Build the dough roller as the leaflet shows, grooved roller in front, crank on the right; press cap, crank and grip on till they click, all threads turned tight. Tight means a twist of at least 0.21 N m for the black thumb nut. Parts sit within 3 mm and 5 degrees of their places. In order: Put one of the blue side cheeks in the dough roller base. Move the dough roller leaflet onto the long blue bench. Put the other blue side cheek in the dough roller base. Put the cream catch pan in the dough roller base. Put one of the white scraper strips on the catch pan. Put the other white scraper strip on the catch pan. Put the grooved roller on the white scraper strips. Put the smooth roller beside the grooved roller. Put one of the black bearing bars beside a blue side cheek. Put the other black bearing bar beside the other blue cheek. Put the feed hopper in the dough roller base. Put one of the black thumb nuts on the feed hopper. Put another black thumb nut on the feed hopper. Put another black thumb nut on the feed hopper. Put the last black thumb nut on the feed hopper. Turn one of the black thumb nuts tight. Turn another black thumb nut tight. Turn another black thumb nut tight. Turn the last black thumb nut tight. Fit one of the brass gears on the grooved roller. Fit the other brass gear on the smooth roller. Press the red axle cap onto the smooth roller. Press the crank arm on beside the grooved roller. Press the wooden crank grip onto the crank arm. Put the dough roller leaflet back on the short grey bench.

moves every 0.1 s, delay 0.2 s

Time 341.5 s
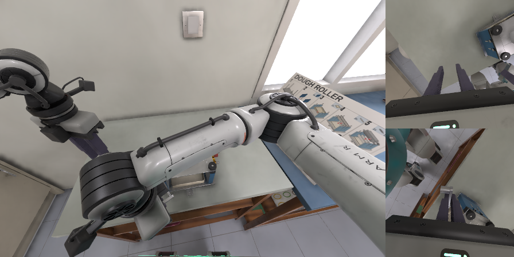C546 R474607272501599515440489579007e542544296 L425590301500600500598500481037e369525256 E500546

B500500451
B500500464
L499500499 B500500480
hold
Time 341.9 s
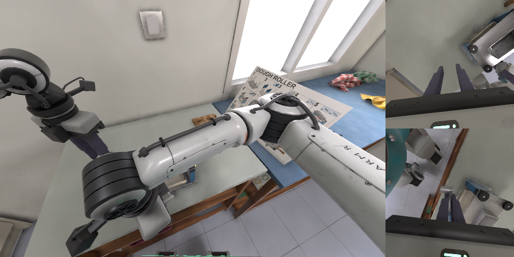C546 R474607272501599515440489579007e541544297 L425590301500600500598500481037e368525254 E500546

R499500499
L499500500
hold
hold
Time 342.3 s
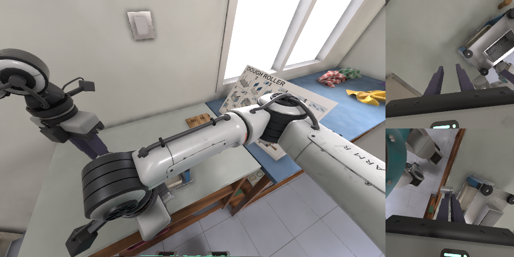C546 R474608272501599515440489579007e540544297 L425590301500600500598500481037e368525252 E500546

R501494501499503500500e502495501
R504487503498508500500e504484502
R509476508497516501500e512477504
R514466514496524502500e519477504 Le500500500
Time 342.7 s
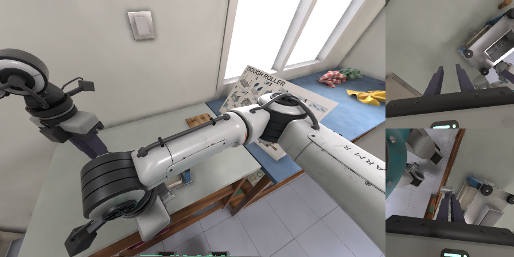C546 R475606272502599514443490582007e541541298 L425590301500600500598500481037e368525252 E500546

R520461520496529501500e526470503
R524462524495533501500e533472502
R529468529495534501500e537480500
R533478533496534499500e539478497
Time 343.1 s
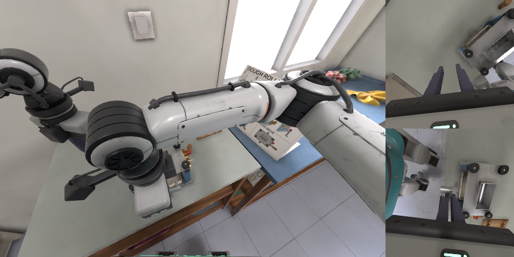C546 R482591280503600507478494597007e553529299 L425590301500600500598500481037e367525252 E500546

R535491536496534498500e538485496
R536503537496534498500e536499496
R534518535496533497500e531510497
R531529531496533497500
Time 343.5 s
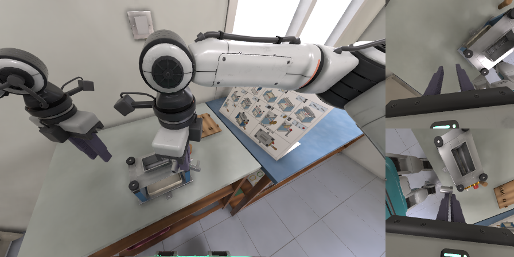C546 R496583295505600498531501595007e570524298 L425590301500600500598500481037e368525252 E500546

R525538526497533496500
R519543520497533495500
R510542513497528495500
R502537507498522496500
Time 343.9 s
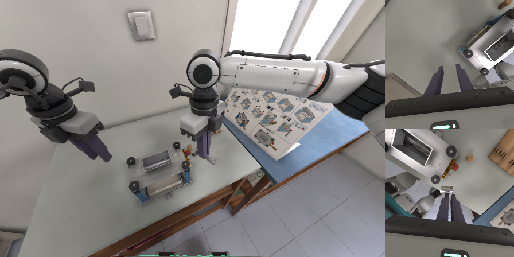C546 R509597308507599488575503566007e577533297 L425590301500600500598500481037e367525252 E500546

R496524502500513497500
R494511500501505499500
R496503499500502500500
hold
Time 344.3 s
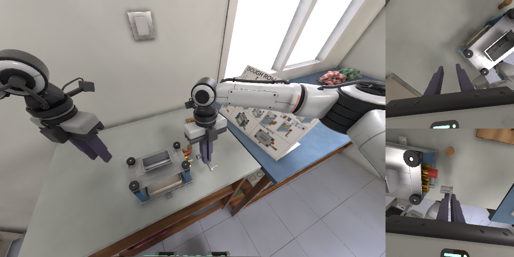C546 R510611310508598483590500543007e575539298 L425590301500600500598500481037e367525252 E500546

hold
R497500498502499501500
R494501497503499502500e501495500
R492501496e497495501
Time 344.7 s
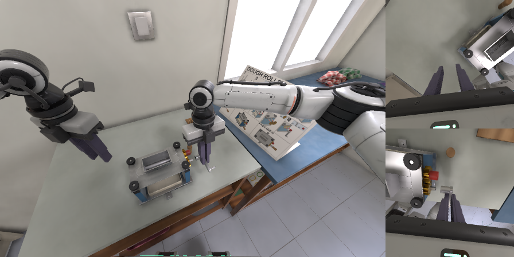C546 R509611310508598483591500541007e575539298 L425590301500600500598500481037e368525252 E500546

R492500496501500501500e495500501
R493500497
R495500498
hold
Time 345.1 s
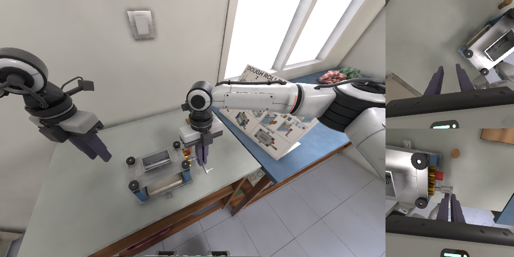C546 R506611308506599486591500542007e574538298 L425590301500600500598500481037e368525252 E500546

hold
hold
R500500500503500501500
R500501500507500502500
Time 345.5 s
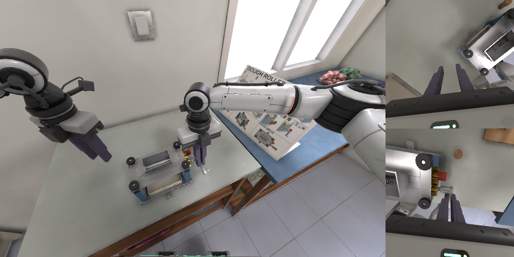C546 R505611308506599486591501542007e573538298 L425590301500600500598500481037e368525252 E500546

R500503501511500505500
R499504502515500507500
R500504502518500508500
R499504503518500509500
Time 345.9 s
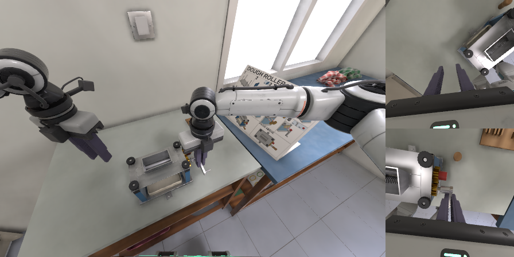C546 R504613308499600504591500542007e580538297 L425590301500600500598500481037e367525252 E500546

R499504503517500509500
R498503502516500507500
R498502501510499504500
R498501500
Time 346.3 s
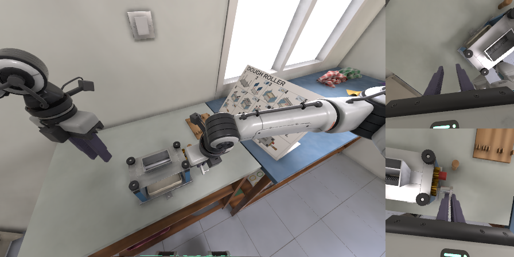C546 R504614309486594531591500542007e588539294 L425590301500600500598500481037e367525252 E500546

R495500498499500500500
R492500496497500499500
R492500496
R491500496
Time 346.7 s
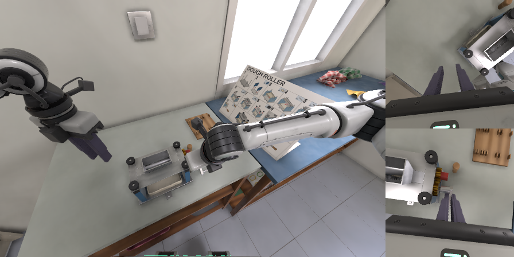C546 R502614309485594532591500542007e586540294 L425590301500600500598500481037e367525252 E500546

R488500495e489497504
R484500493
R481500491 L498501499
R478500490
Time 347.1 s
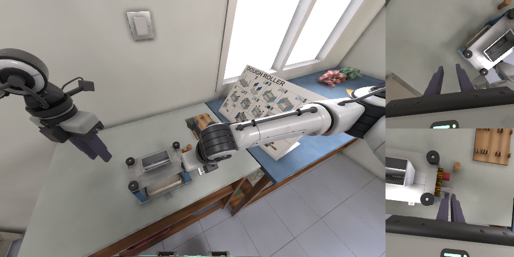C546 R501614308488594533592498540007e582539296 L425590301500600500598500481037e367525252 E500546

R476500490
R475500489498496504500
L496501500
hold
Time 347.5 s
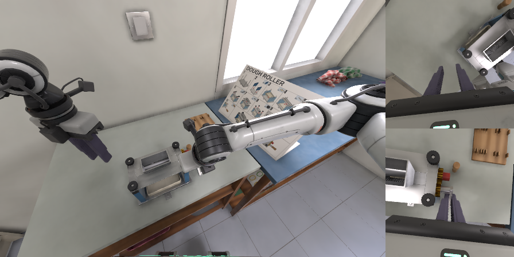C546 R500614308491594534592495538008e579539296 L424590301500600500598500481037e366525252 E500546

R497499499500500499500 L497501499
L498501499
R496500499
R496500499 L502500500
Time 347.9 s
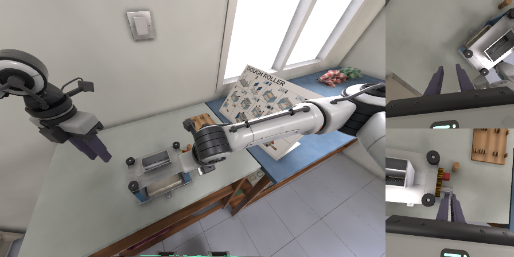C546 R502614309492594534592494538008e581539296 L425590301500600500598500481037e367525252 E500546

R497500499 L501500501
R498499499
R499499500500500500500 L500500500
R500499500
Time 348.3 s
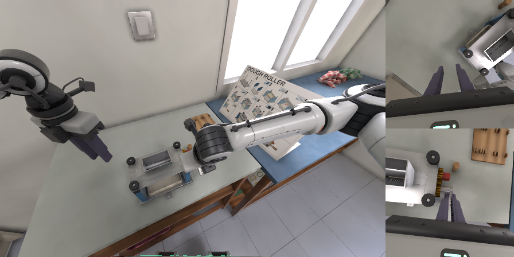C546 R502614308492594534592494538008e581539296 L425590301500600500598500481037e368525252 E500546

R500500500500499501500
R500500501499497503500
R501500501499497503500
R503500502500499502500 L499500500
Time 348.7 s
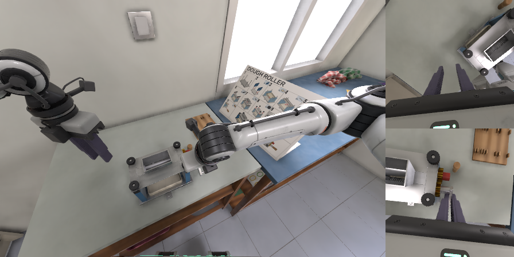C546 R502614309488594532591498541007e584539295 L425590301500600500598500481037e368525253 E500546

R504500502
R504500502
R503500502500500500500
hold
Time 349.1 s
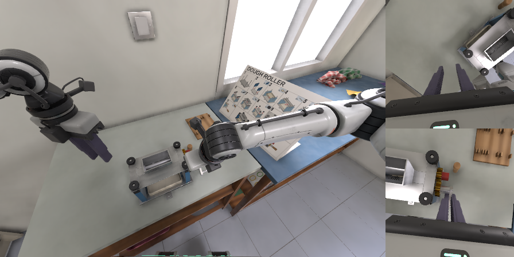C546 R503614309485594532591500542007e587540294 L425590301500600500598500481037e368525252 E500546

hold
R502500501
R501500501
R499500500
R498500500
hold
